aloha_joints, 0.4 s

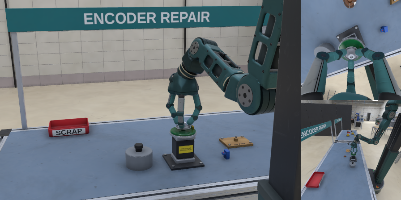R joints -17 8 106 16 -77 157, 452 149 138, 0 1 -100, -75 -67 0, 28, tips 0 -21 152, 19 11 151, -20 11 152. Torso joints 845. Base. Camera -553 331 476, 96 -8 -25, -8 -100 -1
[-0.302, 0.137, 1.845, 0.284, -1.337, 2.746, 0.19, 0.000, -0.021, 0.152, 0.019, 0.011, 0.151, -0.020, 0.011, 0.152, 0.845, 0.000, 0.000, 0.000]

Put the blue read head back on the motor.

[-0.299, 0.148, 1.878, 0.283, -1.381, 2.756, 0.20, 0.000, -0.022, 0.152, 0.021, 0.011, 0.153, -0.020, 0.012, 0.152, 0.845, 0.000, 0.000, 0.000]
